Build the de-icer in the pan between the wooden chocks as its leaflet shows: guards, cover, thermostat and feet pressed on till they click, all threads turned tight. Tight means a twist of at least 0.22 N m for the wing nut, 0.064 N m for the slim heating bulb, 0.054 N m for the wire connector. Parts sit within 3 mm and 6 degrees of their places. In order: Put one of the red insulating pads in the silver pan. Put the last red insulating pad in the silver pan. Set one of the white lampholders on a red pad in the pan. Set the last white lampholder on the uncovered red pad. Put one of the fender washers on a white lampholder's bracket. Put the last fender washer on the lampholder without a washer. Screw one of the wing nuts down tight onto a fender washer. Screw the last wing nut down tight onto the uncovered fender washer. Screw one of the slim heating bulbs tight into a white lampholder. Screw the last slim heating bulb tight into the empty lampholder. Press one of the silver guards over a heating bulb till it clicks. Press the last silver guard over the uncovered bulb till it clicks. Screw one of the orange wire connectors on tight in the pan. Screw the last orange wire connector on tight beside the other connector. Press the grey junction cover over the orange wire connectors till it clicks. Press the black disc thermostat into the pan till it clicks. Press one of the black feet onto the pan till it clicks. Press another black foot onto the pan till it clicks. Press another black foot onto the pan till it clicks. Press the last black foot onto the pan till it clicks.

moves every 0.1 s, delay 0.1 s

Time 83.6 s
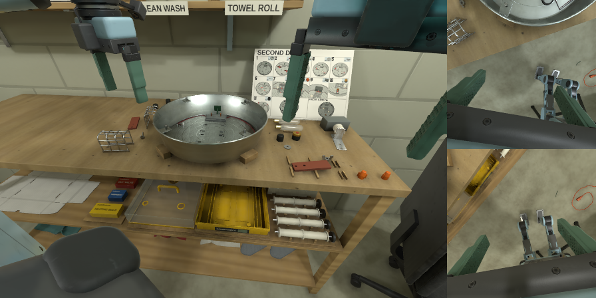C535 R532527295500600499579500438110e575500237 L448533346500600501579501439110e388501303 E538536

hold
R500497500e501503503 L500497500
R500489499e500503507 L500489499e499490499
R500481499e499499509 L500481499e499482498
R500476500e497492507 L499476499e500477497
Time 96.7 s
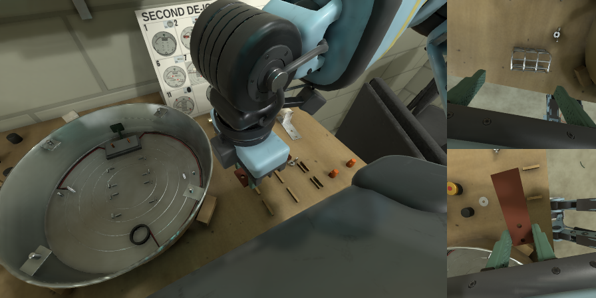C551 R510574293513599505549498413033e574512324 L382569237500600501590500543110e373526162 E474552

B508533500
B509535500
B509537499
B509537499
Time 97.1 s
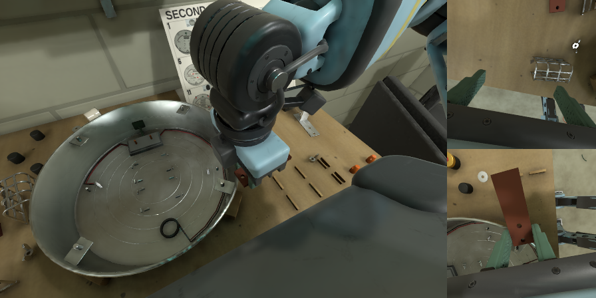C551 R510574293513599505549498413033e574512324 L382569237500600500590500543110e374526161 E474552

B509538500
B509538500
B509538499
B509538499
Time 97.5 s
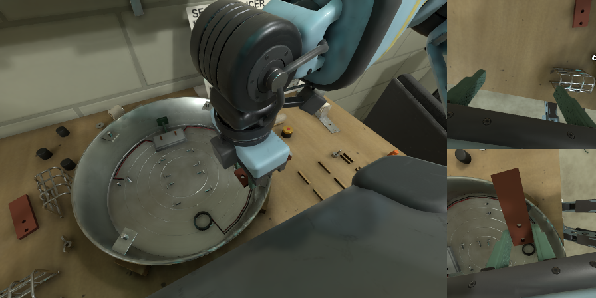C551 R510574293513599505549498413033e572512324 L382569237500600500590500543110e372526161 E474552

B509538500
B509537500
B509536500
B509535500
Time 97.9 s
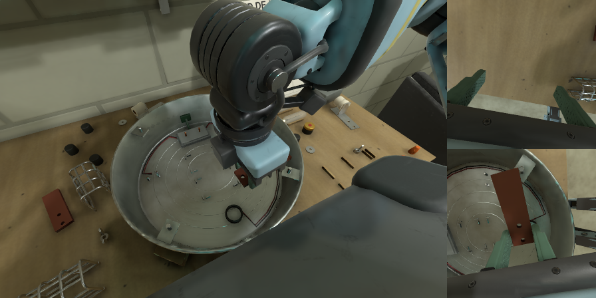C551 R510574293514599505549498413033e574512324 L382569237500600501590500543110e374526162 E474552

B508534500
B507532499
B507530499
B507527500
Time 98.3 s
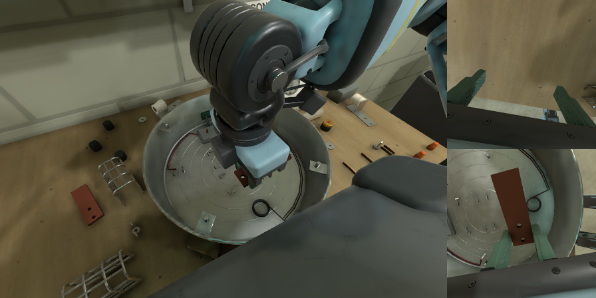C551 R510574293514599505549498413033e574512324 L382569237500600501590500543110e374526161 E474552

B506525500
B505523500
B505520500
B504517500
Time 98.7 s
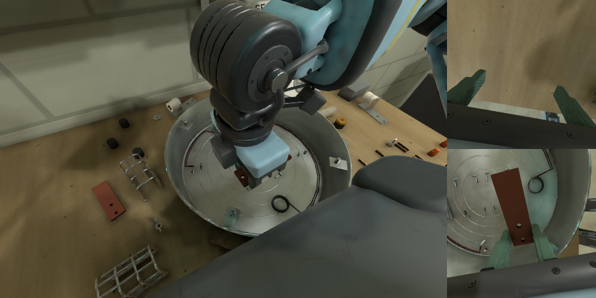C551 R510574293514599505549498413033e572512324 L382569237500600501590500543110e372526161 E474552

B503514500
B503511500
B502507500
B501504499
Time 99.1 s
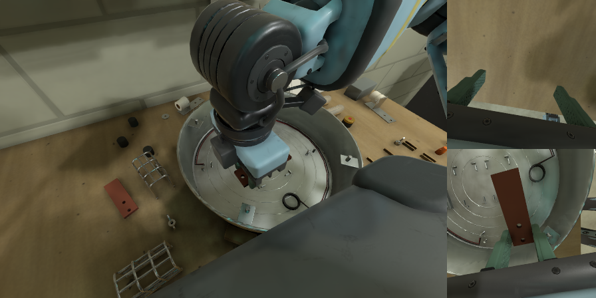C551 R510574293514599505549498413033e572512324 L382569237500600501590500543110e372526161 E474552

hold
hold
hold
hold
